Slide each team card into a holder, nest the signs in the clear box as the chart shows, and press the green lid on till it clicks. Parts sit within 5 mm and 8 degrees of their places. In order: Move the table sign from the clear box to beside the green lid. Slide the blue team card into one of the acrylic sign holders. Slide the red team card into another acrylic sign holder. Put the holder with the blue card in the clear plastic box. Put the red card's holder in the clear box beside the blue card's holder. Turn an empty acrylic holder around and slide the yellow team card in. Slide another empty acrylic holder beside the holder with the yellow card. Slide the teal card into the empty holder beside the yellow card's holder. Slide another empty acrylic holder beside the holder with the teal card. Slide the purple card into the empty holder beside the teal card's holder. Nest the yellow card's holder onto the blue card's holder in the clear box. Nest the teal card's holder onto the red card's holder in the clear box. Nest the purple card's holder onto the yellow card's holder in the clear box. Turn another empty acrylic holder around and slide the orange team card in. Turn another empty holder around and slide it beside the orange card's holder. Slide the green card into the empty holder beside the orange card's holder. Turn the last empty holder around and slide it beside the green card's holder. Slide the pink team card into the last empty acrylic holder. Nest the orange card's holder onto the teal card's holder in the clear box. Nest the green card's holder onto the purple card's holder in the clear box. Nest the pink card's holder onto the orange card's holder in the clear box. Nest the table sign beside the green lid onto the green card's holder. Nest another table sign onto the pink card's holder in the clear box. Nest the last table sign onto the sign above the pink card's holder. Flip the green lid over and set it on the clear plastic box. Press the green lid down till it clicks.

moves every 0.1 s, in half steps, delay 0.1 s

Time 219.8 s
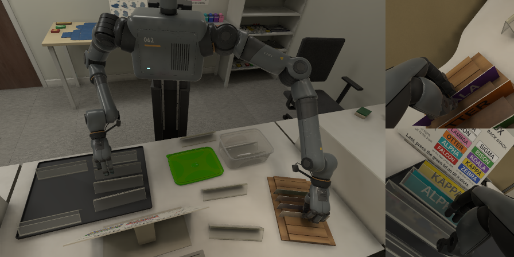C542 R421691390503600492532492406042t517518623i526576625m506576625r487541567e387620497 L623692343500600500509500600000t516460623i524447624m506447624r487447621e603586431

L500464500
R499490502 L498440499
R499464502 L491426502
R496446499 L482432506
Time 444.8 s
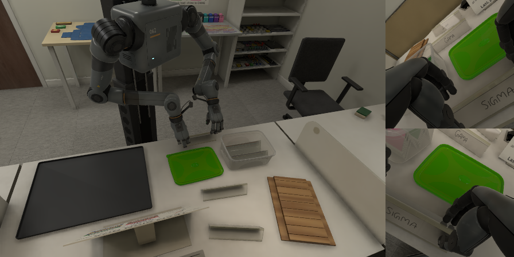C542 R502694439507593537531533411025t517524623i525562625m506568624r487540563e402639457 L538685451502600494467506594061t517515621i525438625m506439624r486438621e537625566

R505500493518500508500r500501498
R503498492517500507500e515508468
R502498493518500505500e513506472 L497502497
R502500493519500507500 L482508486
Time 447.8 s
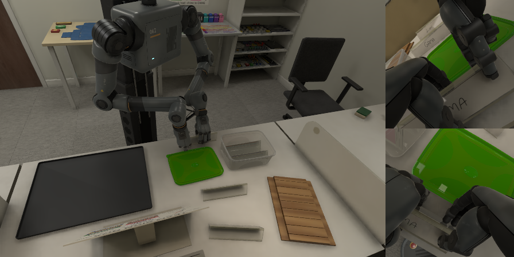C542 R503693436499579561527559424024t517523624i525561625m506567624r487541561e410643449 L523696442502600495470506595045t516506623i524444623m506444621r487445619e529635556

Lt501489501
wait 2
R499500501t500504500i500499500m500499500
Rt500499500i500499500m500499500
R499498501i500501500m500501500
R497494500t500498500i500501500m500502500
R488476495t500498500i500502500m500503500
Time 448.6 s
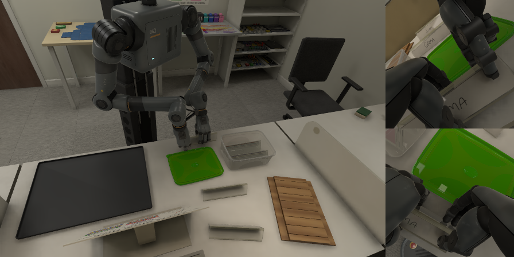C542 R503693436499579561527559424027t517522624i525564625m506568624r487541561e410643449 L523696442502600495470506595045t517506623i524444623m506444621r487445619e529635556

R471458488t500497500i500502500m500503500
R450450480497500500500t500494500i501511499m500506500r500499502
R441452470494498500500t500497500i501512499r500499504 L499494501
R464456454486490496500t500499500i501508499m500503500r500499504 L501470499
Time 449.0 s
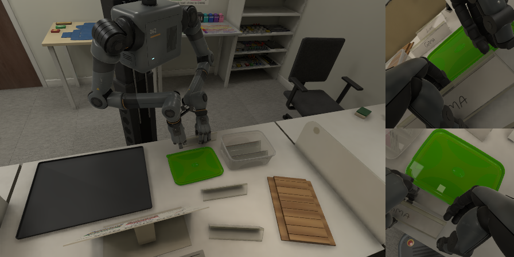C542 R494683432499580560527558423040t517518624i526573625m506574624r487540563e402640450 L523696442502600495470506595045t518505623i524443623m506444621r487445619e529635556

R499462442476484494500i500502500r500500503 L510442496501500501500
R522466437471482494500i500499500r500500502 L530422492
R529470439471482494500 L549416489
R527470441471482494500 L566420484
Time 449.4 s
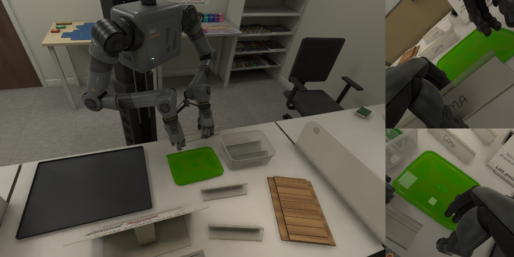C542 R496675418496591542540540418040t517518624i526575624m506575624r487540566e402640440 L529681440501600495470505595045t518505623i524443623m506444621r487445619e535631556

R526472442471484494500 L578430482503502500500e562458482
R527472441472484493500 L592450480e562454479
R527472441472482493500 L600472477503502500500e551460479
R527472441469482493500 L605488476501502501500
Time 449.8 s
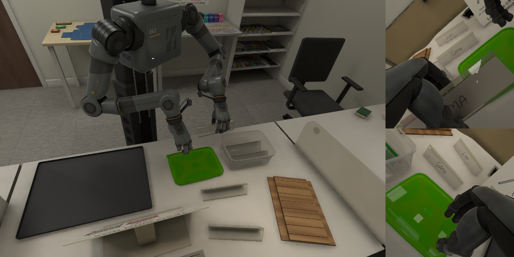C542 R502669405496598522552520417040t517518624i526575624m506575624r487540566e405639430 L547670436501600497472503596045t518505623i524443623m506444621r487445619e548622552

R526472442469482493500e501486453 L606494478501502501500
R523476450475484493500 L606496478503502500500
R519480459479488495500 L606496478503502500500
R510488475488494495500 L592498480
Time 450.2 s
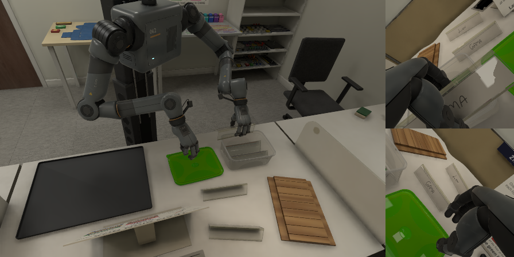C542 R507664393499600502562502422040t517518624i526575624m506575624r487540566e405636422 L570670431500600500474500596045t518505623i524443623m506444621r487445619e555615545

L577498484
L543498491500500500500
R499500501500500500500 L514496498
L500498500
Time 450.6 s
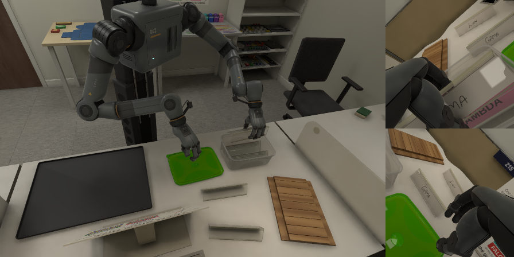C542 R508664392500600500563500423040t517518624i526575624m506575624r487540566e405636422 L581670429499600500474500597045t518504623i524443623m506444621r487445619e558612541

hold
L499502499499500499500
L499504487489502497500
L500506476481504493500
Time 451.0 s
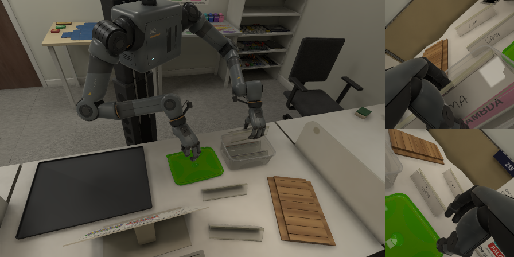C542 R508664392500600500563500423040t517518624i526575624m506575624r487540566e405636422 L581670427501600497475503597045t518504623i524443623m506444621r487445619e557613541

L502508469474504491500
L502508466469506490500
L499512466469506490500
L499512466471504491500
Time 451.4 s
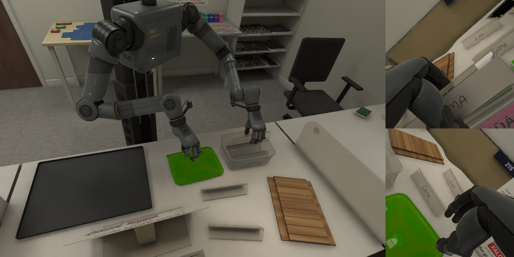C542 R508664392500600500563500423040t517518624i526575624m506575624r487540566e405636422 L581672419507597476479525595045t518504623i524443623m506444621r487445619e553619541

L500522467471504491500
L500534470474504491500
L500554482483502493500
L500566494
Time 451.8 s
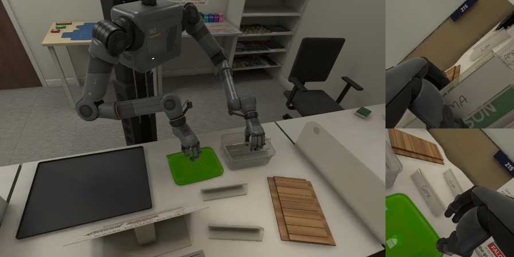C542 R508664392500600500563500423040t517518624i526575624m506575624r487540566e405636422 L581679412511591459484542589045t518505623i524443623m506444621r487445619e546626537

L500560500
L499542501
L500522503
L500508503500500500500
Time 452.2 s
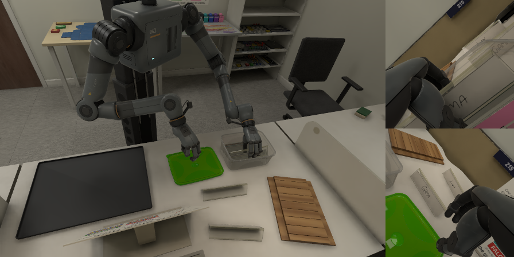C542 R508664392500600500563500422040t517518624i526575624m506575624r487540566e405636422 L581688412511590458484543589045t519504623i524442623m506444621r487445619e543628533

hold
hold
Lt500499500i500498500m500497500r500498500
hold
Li500497500m500497500r500497500
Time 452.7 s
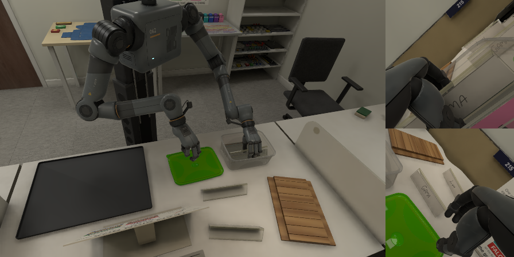C542 R508664392500600500563500422040t517518624i526575624m506575624r487540566e405636422 L581688412511590458484543589046t519504623i525441623m506441622r487443619e544628534

L500502500i500497500m500497500r500497500
hold
Lt500501500i500497500m500498500r500497500
Lt500501500
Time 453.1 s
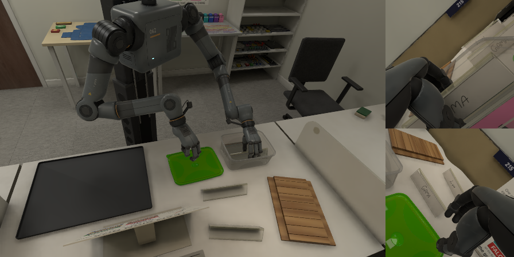C542 R508664392500600500563500423040t517518624i526575624m506575624r487540566e405636422 L581688412511590459484543589050t519503623i525437623m506438622r486440619e544628534

Li500498500
hold
Li500500499
hold
Li500501499
hold
L500490503
L498478504
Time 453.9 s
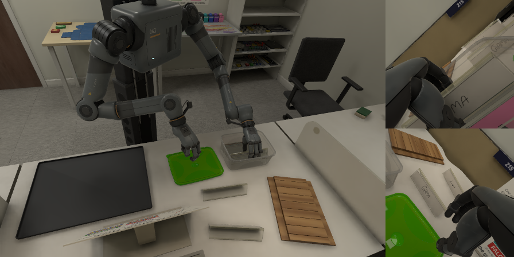C542 R508664392500600500563500423040t517518624i526575624m506575624r487540566e405636422 L581688412511590459484543589051t519504623i525436622m506437622r486438619e544628534

L500460503i500501500
L499442501501500501500
L501432504508500503500
L501434507518498505500i500502500m500500501r500500501
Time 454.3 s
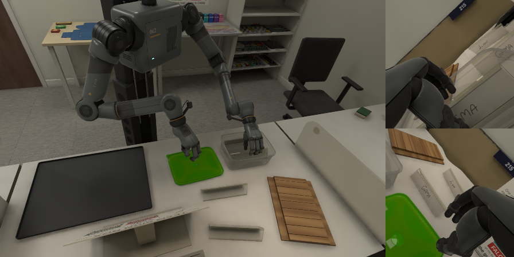C542 R508664392500600500563500423040t517518624i526575624m506575624r487540566e405636422 L581679413511591459483542589050t519504623i525437622m506437622r486438619e547625538

L501452510526498509500i500503500m500502501r500501501
L501470510531496510500
L502476511533496510500i500503500r500500501
L501478513533496510500m500500501
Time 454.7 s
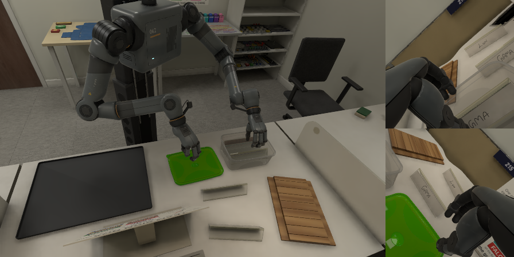C542 R508664392500600500563500423040t517518624i526575624m506575624r487540566e405636422 L581670416506597478479522595048t519504623i525440622m506439623r486439620e556616537

L502478514531498510500i500502500m500500501
L501484513525498507500m500500501
L500490506514498504500m500500501
Li500500501
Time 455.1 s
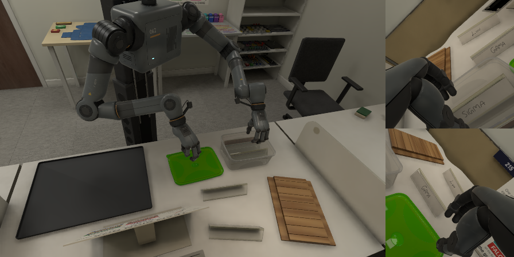C542 R508664392500600500563500423040t517518624i526575624m506575624r487540566e405636422 L581666420501600499477501597047t519504623i525442622m506439624r486438621e560610533

L500498500501500501500
Li500499501
Li500498501
hold
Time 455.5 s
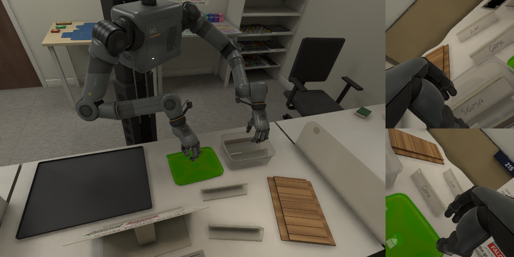C542 R508664392500600500563500423040t517518624i526575624m506575624r487540566e405636422 L581666420500600500477500597048t519504623i525440624m506439625r486438621e560609532

Li500498501
Lt500498501i500497500m500497499r500497500
Lm500497500
Lt499499501i500497500m500497500r500497500
Lt499502500i500496501m500497501r500497500
Lt499504500i500496501
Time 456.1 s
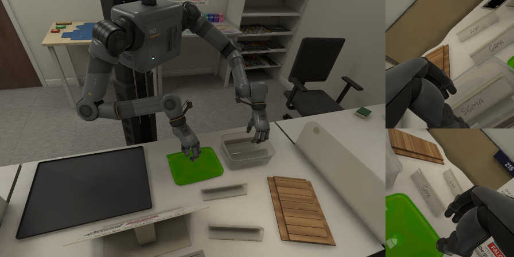C542 R508664392500600500563500423040t517518624i526575624m506575624r487540566e405636422 L581666420500600500477500597050t518503624i525436624m506436624r486435621e560609532

Lt499506499m500498500
Lt499508498i500499500
hold
hold
